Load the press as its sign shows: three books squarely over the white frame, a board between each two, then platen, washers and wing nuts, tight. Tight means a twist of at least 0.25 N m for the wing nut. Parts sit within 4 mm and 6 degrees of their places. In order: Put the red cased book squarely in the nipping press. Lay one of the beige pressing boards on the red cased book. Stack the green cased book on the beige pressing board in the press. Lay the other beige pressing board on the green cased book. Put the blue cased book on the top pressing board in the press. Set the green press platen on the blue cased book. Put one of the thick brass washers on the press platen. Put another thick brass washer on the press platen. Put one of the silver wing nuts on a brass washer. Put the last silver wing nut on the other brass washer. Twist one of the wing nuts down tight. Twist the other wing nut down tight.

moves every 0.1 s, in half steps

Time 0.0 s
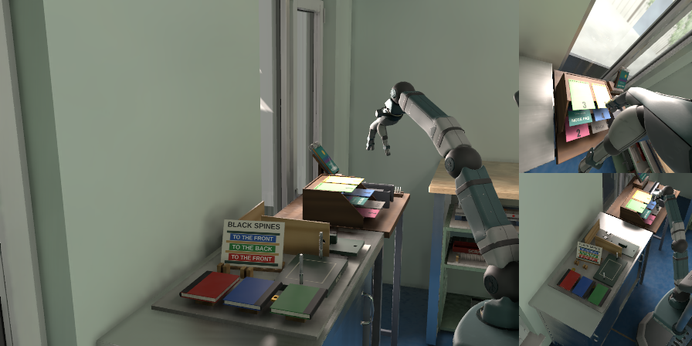C513 R605590730501600500465500594096t515488623i521606624m504606625e645582632

hold
R500498500
R500492500e500492500
R500484500e500482500
R500474500e502472499
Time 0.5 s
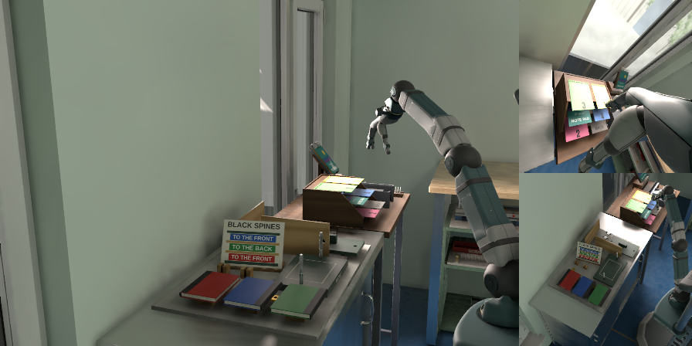C513 R605589730501600500465500594096t515488623i521606624m504606625e645581632

R500468500e500466500
R500460500e500460500
R500454500e498460504
R500446500e496464511
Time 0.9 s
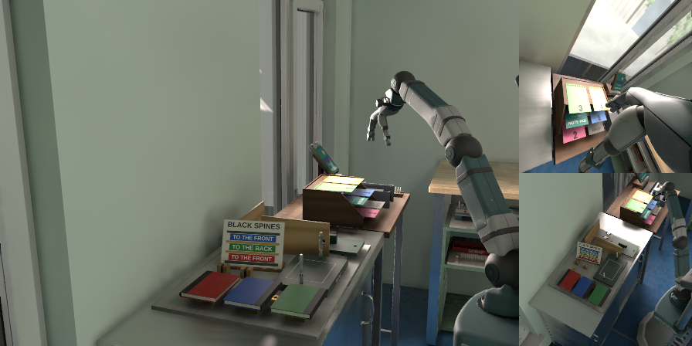C513 R605580730500600500465500594096t515488623i521606624m504606625e645573632

R500448500e497464510
R500450500e499460506
R500454500e500456500
R500458500e502454499
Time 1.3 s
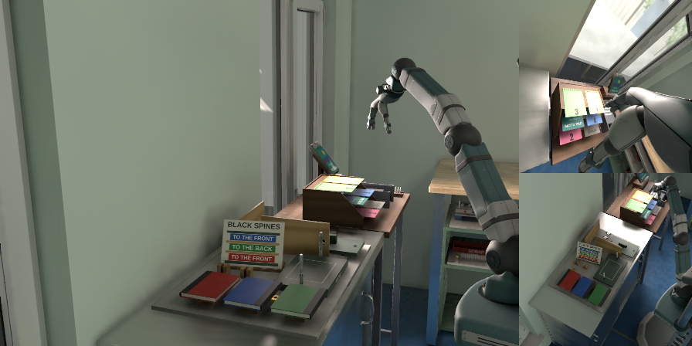C513 R605570730500600500465500594096t515488623i521606624m504606625e644565634

R500458500e500456500
R500458500e500456500
R500456500e500456500
R500458500e500454497
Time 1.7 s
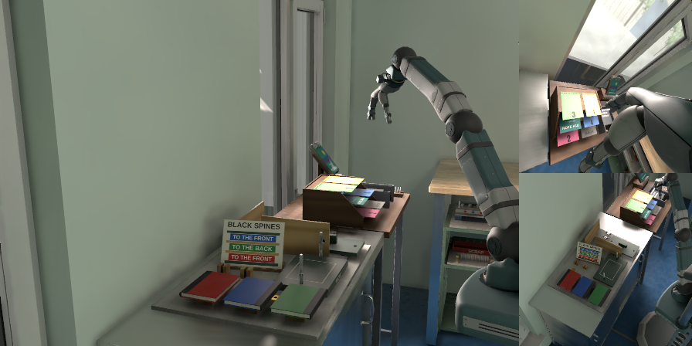C513 R605561730501600500465500594096t515488623i521606624m504606625e644556634

R500454500e500458500
R500456500e500456500
R500458500e500454497
R500458500e500456500
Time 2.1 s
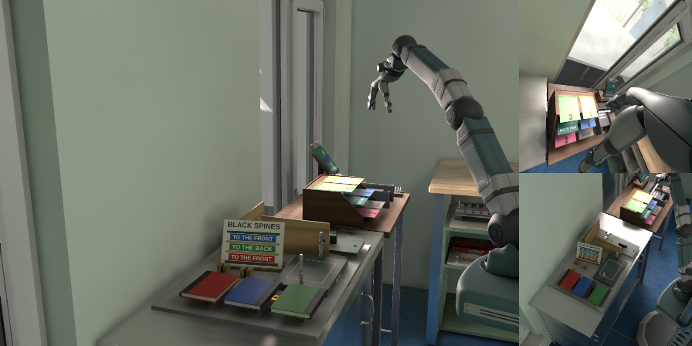C513 R605552730501600500465500594096t515488623i521606624m504606625e644547634

R500456500e500458500
R500458500e500456500
R500456500e500458500
R500456500e500456500
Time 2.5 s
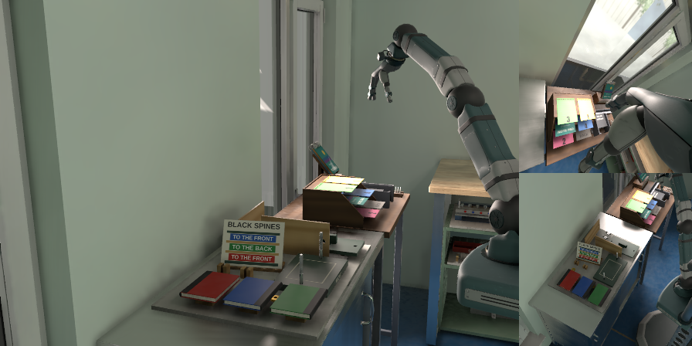C513 R605543730501600500465500594096t515488623i521606624m504606625e644538634

R500456500e500456500
R500456500e500456500
R500454500e500456500
R500456500e500456500
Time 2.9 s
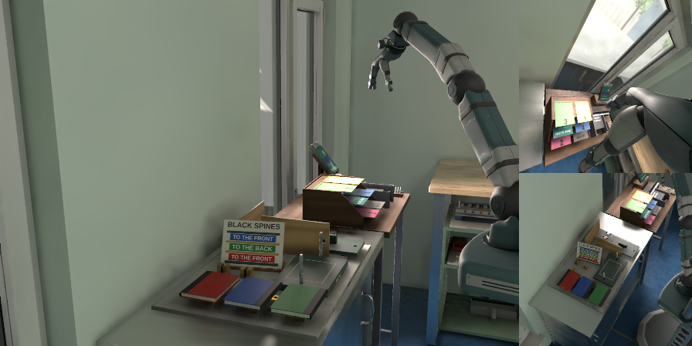C513 R605534730501600500465500594096t515488623i521606624m504606625e644529634

R500458500e502456499
R500458500e500458500
R500458500e502456499
R500456500e500456500
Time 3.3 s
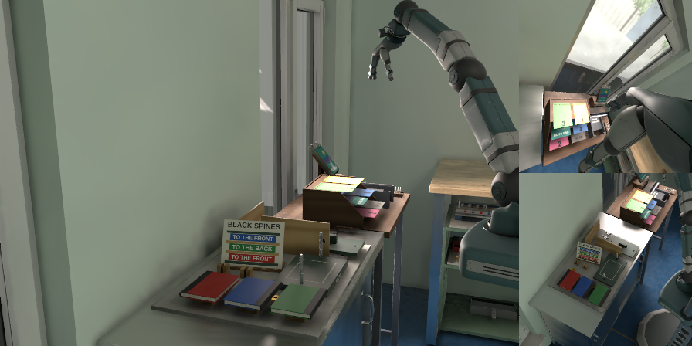C513 R605525730501600500465500594096t515488623i521606624m504606625e644520634

R500456500e502454499
R500456500e500454500
R500458500e502452496
R500462500e504448492
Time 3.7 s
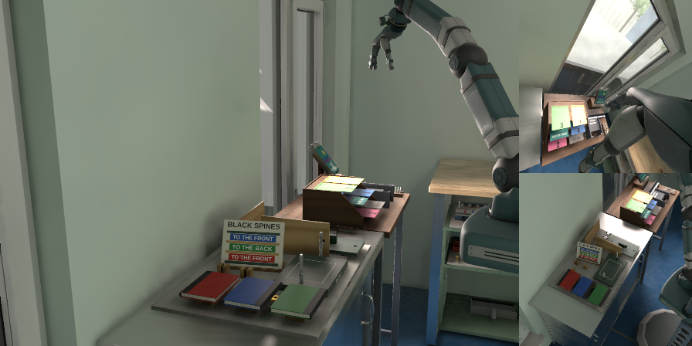C513 R605516730501600500465500594096t515488623i521606624m504606625e644511633

R500470500e504452489
R500480500e502468493
R500490500e500486497
hold
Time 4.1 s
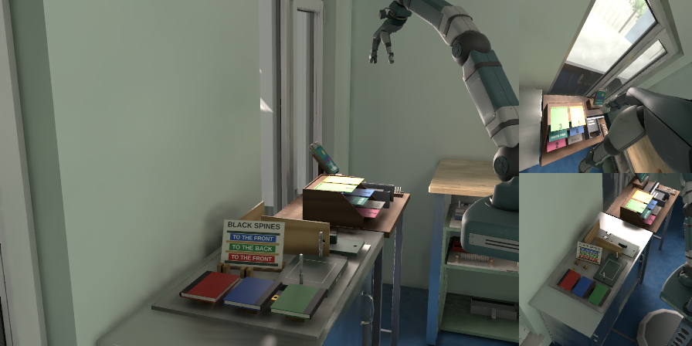C513 R605512730501600500465500594096t515488623i521606624m504606625e645504632

hold
hold
Rt500499500i500501500
Rt500494498i500507497m500504498
Rt500486493i500516491m500512493
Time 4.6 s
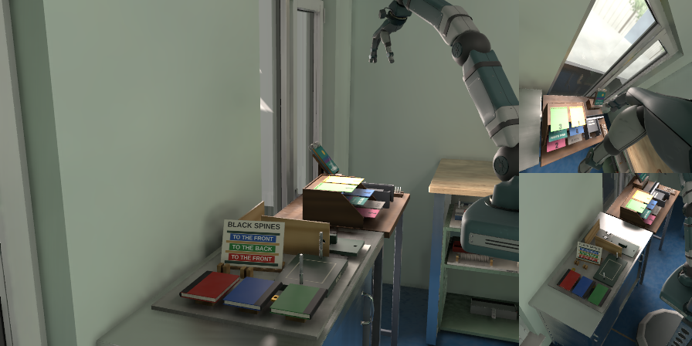C513 R605512730501600500465500594096t515485622i521608623m504608624e645504632

Rt500480488i500520487m500518489
Rt500481486i500519486m500517488
Rt502488489i500513489m500512490
Rt499494494i500507493m500508493
